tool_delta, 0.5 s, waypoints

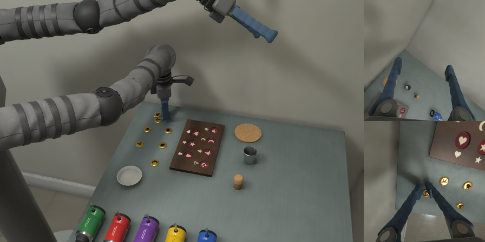R -90 901 1004, 0 100 0, 13 0 -99, 8. L 205 505 881, 81 54 -21, 5 -43 -90, 124. Camera 1724, -2 68 73, 100 3 0

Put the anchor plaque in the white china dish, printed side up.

R499500513500500500501 L500500500
